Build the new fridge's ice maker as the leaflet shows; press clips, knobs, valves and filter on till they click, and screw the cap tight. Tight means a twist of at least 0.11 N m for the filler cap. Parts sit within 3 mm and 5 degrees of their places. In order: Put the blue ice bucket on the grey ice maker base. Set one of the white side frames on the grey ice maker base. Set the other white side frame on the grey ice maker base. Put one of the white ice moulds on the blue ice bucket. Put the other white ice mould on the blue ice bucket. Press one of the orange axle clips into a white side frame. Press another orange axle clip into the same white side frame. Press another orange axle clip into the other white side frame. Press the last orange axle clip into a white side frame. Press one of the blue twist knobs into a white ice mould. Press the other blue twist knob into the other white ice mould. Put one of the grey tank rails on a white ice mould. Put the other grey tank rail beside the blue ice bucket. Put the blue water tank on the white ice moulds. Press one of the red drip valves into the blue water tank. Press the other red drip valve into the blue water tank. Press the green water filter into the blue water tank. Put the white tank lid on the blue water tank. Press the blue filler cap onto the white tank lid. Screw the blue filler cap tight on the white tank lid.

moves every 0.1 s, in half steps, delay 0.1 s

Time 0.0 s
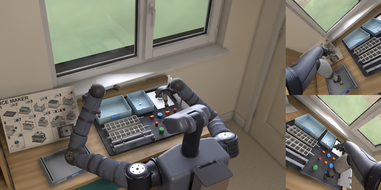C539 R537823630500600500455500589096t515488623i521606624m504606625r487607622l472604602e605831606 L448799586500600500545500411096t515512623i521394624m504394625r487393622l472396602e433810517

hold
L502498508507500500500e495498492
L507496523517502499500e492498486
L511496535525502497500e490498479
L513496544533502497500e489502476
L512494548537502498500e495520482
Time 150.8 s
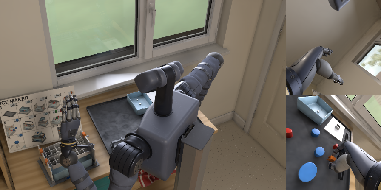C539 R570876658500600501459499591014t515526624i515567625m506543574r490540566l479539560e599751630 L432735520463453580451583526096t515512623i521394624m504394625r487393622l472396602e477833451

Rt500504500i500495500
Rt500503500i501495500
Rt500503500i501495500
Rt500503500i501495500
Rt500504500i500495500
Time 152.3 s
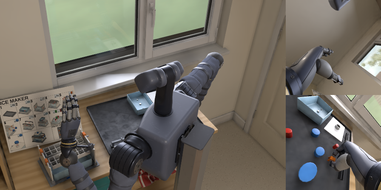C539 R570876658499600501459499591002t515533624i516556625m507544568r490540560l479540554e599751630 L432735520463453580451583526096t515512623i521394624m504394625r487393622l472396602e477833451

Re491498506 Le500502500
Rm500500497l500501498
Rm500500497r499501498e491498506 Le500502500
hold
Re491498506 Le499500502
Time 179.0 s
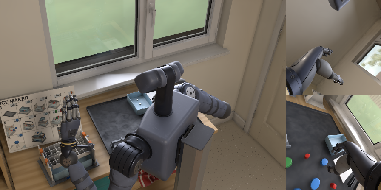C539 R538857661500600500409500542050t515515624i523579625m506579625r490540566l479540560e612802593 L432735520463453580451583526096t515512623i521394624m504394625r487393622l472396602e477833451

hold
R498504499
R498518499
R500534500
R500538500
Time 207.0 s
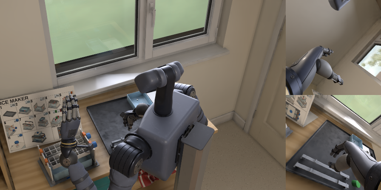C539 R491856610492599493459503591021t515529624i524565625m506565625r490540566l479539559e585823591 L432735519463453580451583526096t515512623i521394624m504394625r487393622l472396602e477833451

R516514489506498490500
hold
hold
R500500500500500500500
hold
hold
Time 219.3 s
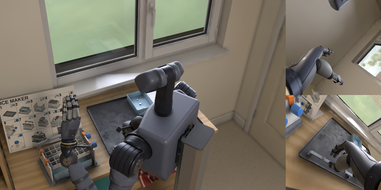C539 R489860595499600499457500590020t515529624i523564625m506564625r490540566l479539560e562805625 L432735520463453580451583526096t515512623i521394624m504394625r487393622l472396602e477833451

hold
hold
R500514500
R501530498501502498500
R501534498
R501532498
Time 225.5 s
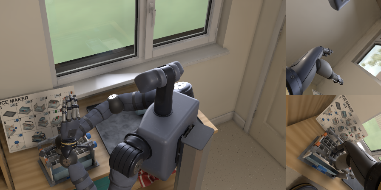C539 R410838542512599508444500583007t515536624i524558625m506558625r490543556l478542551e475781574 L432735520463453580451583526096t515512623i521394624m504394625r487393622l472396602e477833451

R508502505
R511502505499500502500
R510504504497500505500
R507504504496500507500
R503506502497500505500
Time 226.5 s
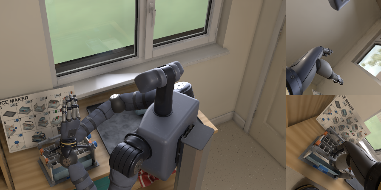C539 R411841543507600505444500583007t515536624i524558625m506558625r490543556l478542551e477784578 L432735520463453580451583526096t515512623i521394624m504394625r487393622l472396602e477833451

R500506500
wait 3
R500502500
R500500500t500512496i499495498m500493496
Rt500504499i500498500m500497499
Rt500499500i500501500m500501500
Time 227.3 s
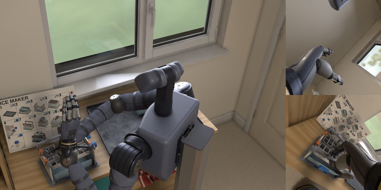C539 R411841543507600505444500583008t515535624i524558625m506558625r490543556l478542551e477784578 L432735519463453580451583526096t515512623i521394624m504394625r487393622l472396602e477833451

Rt500498500i500502500m500502500
Rt500497500i500504500m500503500
Rt500496500i500504500m500504500
Rt500496500i500504500m500505500r500498504l501498504
Rl500499503
Rr500498507l501498506
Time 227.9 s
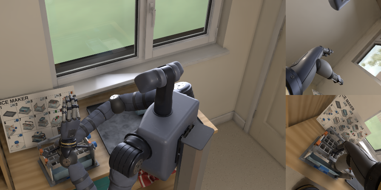C539 R411842543507600505444500583018t515530624i524563625m506563625r490543556l478541552e477784578 L432735519463453580451583526096t515512623i521394624m504394625r487393622l472396602e477833451

Rr500499504l500499503
R500496500r500500504l500500503
R500482500r500500502l500500502
R502468501r500500502
R502464501r500500502
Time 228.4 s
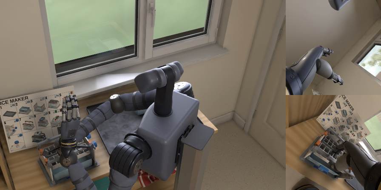C539 R411840542507600505444500583021t515529624i524564625m506565625r490541564l478540558e477783578 L432735519463453580451583526096t515512623i521394624m504394625r487393622l472396602e477833451

R500468500l501500501e496482507
R500480500r500499501e495484504
hold
hold
hold
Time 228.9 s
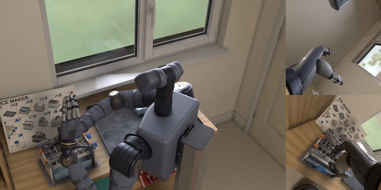C539 R411834543507600505444500583021t515529624i524564625m506565625r490540566l479539559e476780579 L432735519463453580451583526096t515512623i521394624m504394625r487393622l472396602e477833451

Re504512498
Re513534494
Re519550486
R500500500e520554480
Re519550477
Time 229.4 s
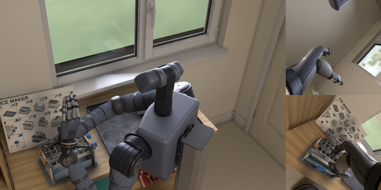C539 R411833543507600505444500583021t515529624i524564625m506565625r490540566l479539559e478786578 L432735520463453580451583526096t515512623i521394624m504394625r487393622l472396602e477833451

Re521548475
Re519540474
hold
hold
hold
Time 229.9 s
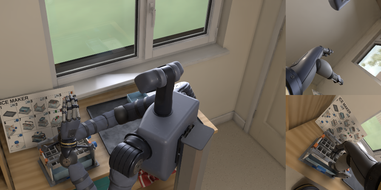C539 R411834542507600505444500583021t515529624i524564625m506565625r490540566l479539559e482796572 L432735519463453580451583526096t515512623i521394624m504394625r487393622l472396602e477833451

Rt500499500i500502501
Rt500489502i501515501m500507501r500500502l500500501
Rt497467500i500535498m500521501r499502517l501498509
Rt500448490i499550489m499545494r497531545l498510534
Rt500451483i497548481m498555483r497574541l493548543
Rt499467483i497530484m498539485r498584517l489582516
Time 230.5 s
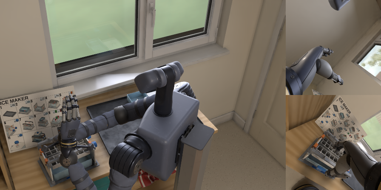C539 R411834542507600505444500583096t514487622i524608620m506599624r488554602l479541584e482796572 L432735519463453580451583526096t515512623i521394624m504394625r487393622l472396602e477833451

Rt501485489r501553496l492573489
Ri499504497m499507495
Rt502498497r500510495l500511489
R505498508500498500500t500504504i500496504m500498502r500503500l502499501
R519494529500492500500t500502502i500499501m500498502e510502547
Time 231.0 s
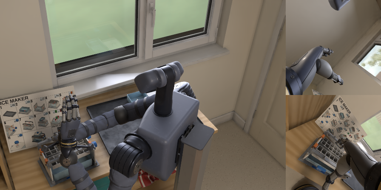C539 R411833543507600505444500583096t515464607i521629607m504629609r488628606l469624585e482796572 L432735519463453580451583526096t515512623i521394624m504394625r487393622l472396602e477833451

R537492554500486500500t500500499i500499501m500500501r500500501l501499501e517492589
R552490575503482499500t500501501i500499501m500499500r500499501l500499501e526476619
R558490587503478499500t500506504i500496503m500498501e540476623
R562492589504476498500t500502503i500497502m500498502e556486616
R562496589504474498500t500502501i500498501m500499501e570494606
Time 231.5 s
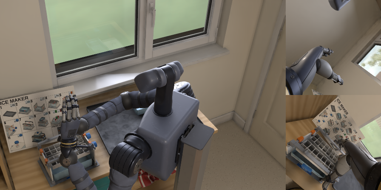C539 R423831561506600508431498573096t515469611i521625611m504626611r488626608l470621588e489793596 L432735520463453580451583526096t515512623i521394624m504394625r487393622l472396602e477833451

R562496589502474497500t500497498i500501500l500501499e579492600
R555498578501478498500t500501500i500500501m500499500l501500500e575488583
R530500545t500505503i500497502m500498501
R509500513501498498500t500500501i500499500m500500501
Ri500501499m500501500
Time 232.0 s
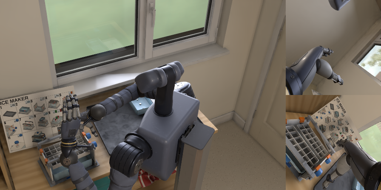C539 R435831579505599511420498559096t515471613i521623613m504624613r488626609l471621588e506791619 L433735520463453580451583526096t515512623i521394624m504394625r487393622l472396602e477833451

hold
hold
hold
R501500503
R501500503
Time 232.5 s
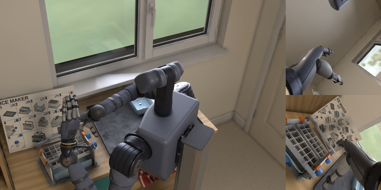C539 R435831579506599511420498560096t515468612i521625611m504626612r488626609l471621588e506791619 L432735520463453580451583526096t515512623i521394624m504394625r487393622l472396602e477833451

hold
hold
hold
R500500500
Re508526488
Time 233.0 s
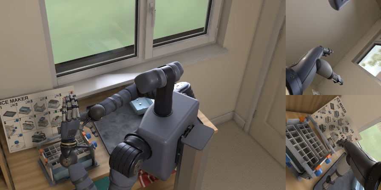C539 R435831579506599511420498560096t515468612i521625611m504626612r488626609l471621588e506791619 L432735520463453580451583526096t515512623i521394624m504394625r487393622l472396602e477833451

Re518558471
Re524574458
Re523574448
Re522572443
Re521568437
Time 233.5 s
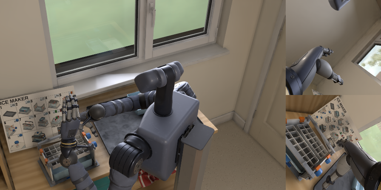C539 R435830579506599511420498559096t515468612i521625611m504626612r488626609l471621588e510805610 L432735520463453580451583526096t515512623i521394624m504394625r487393622l472396602e477833451

Re518562431
Re518556424
Re517550418
Re515544417
Re509528442
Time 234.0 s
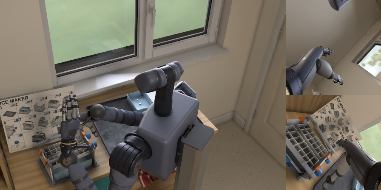C539 R435831579506599511420498560096t515468612i521625611m504626612r488626609l471621588e515821591 L432735520463453580451583526096t515512623i521394624m504394625r487393622l472396602e477833451

hold
hold
hold
hold
R526500538502490501500
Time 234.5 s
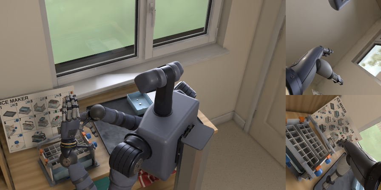C539 R435831579506599511420498560096t515468612i521625611m504626612r488626609l471621588e516825583 L432735520463453580451583526096t515512623i521394624m504394625r487393622l472396602e477833451

R552500575503478499500e570502573
R564500593503474499500e585496587
R564500593503476499500e588492577
R562502589503476499500e592486568
R560500585503476499500
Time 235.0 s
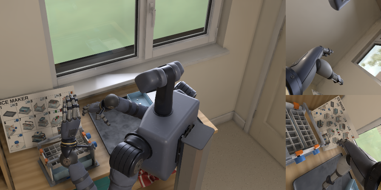C539 R449831600503599515410497543096t515468612i521625611m504626612r488626609l471621588e533824599 L433735520463453580451583526096t515512623i521394624m504394625r487393622l472396602e477833451

R560500585503476499500
R562500589503476499500
R562500592503476499500
R561502591503478499500
R560508588503478499500
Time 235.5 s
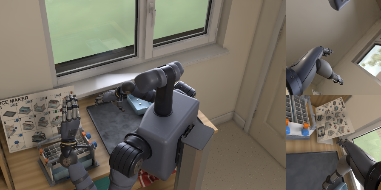C539 R467831627500598518402496518096t515468612i521625611m504626612r488626609l471621588e565813617 L432735520463453580451583526096t515512623i521394624m504394625r487393622l472396602e477833451

R560512585503476499500
R560518585503474499500
R558526587503476499500e564448515
R557534586503476499500e550458508
R556540583504476498500e536466506
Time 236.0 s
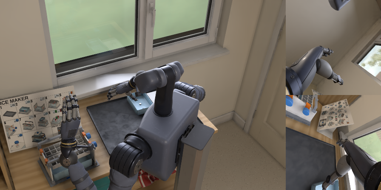C539 R481836648496598520400497497096t515468612i521625611m504626612r488626609l471621588e582800623 L432735520463453580451583526096t515512623i521394624m504394625r487393622l472396602e477833451

R556546580506476499500
R553552577504476500500
R553554577503476499500
R553554577504476498500
R552554575504476498500
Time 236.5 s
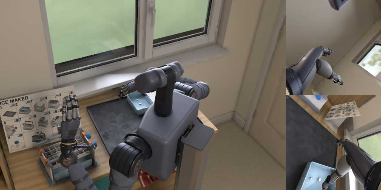C539 R496849670492597522403498474096t515468612i521625611m504626612r488626609l471621588e587795624 L432735519463453580451583526096t515512623i521394624m504394625r487393622l472396602e477833451

R548554573506476499500
R540544561506480499500
R530530543503486499500
R517516522501492498500
R506506506
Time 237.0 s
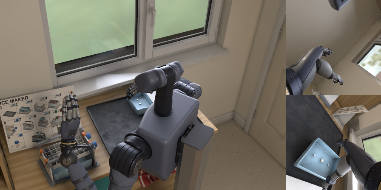C539 R506861686488597523409499458096t515468612i521625611m504626612r488626609l471621588e577799626 L432735520463453580451583526096t515512623i521394624m504394625r487393622l472396602e477833451

hold
hold
R500498500
hold
R498498499
hold
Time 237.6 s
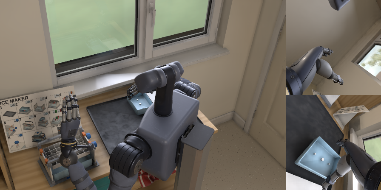C539 R506861687489597523410499457096t515468612i521625611m504626612r488626609l471621588e576799626 L432735520463453580451583526096t515512623i521394624m504394625r487393622l472396602e477833451

hold
hold
R501512498
R499526497
R499532497
R500530500
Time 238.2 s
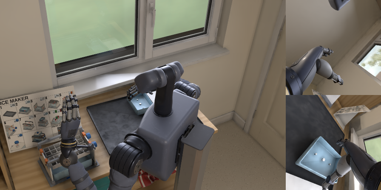C539 R506864686489597523410499457096t515468612i521625611m504626612r488626609l471621588e575800626 L432735520463453580451583526096t515512623i521394624m504394625r487393622l472396602e477833451

R500530500
R500526500
R499516497
hold
hold
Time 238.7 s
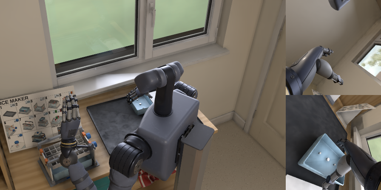C539 R506871686489597523410499457096t515468612i521625611m504626612r488626609l471621588e572803625 L432735520463453580451583526096t515512623i521394624m504394625r487393622l472396602e477833451

Rt500504502i500496503m500495503r500496503l501497503
Rt500506503i500495504m500495504r500495504
Rt500505503i500495504m500495504l501497503
Ri500495504m500496504r500496504l500497503
Rt500496498i500495504m500495504r500496503l500497503
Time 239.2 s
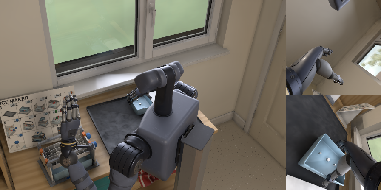C539 R506871686489597523410500457096t515473614i521620615m504620617r488621612l472618591e572803625 L432735520463453580451583526096t515512623i521394624m504394625r487393622l472396602e477833451

Rt500495497i500494504m500494504r500495504l500497503
Ri500494504m500494503r500494504l500496503
Ri500493504m500494503r499494503l500495504
Ri500499500m500495503r499494503l500495504
Rm500495503r500495503l500494504
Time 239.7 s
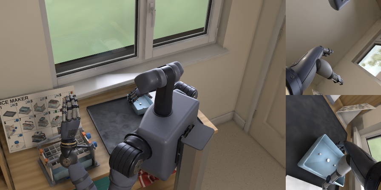C539 R506870686488597523410499457096t515469612i521612621m504612622r487613618l471611597e572803625 L432735519463453580451583526096t515512623i521394624m504394625r487393622l472396602e477833451

Rm500495503r500496503l500495504
Rm500495502r500495502l500495503
Rt500502502i500499501m500499500
Rt500508504i500495502m500499499
Rt500513507i500491503m500497500
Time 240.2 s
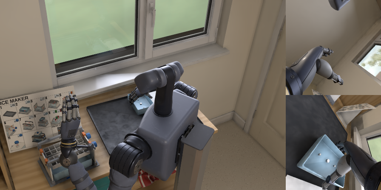C539 R506871686489597523410499457096t515470613i521613620m504607625r487606621l472604602e572803625 L432735520463453580451583526096t515512623i521394624m504394625r487393622l472396602e477833451

Rt500515507i500491503m500495501r500496501
Rt499511505m500493501r500496501
Rt499513504i500489504m500488502r501495501l500498502
Rt498511503
hold
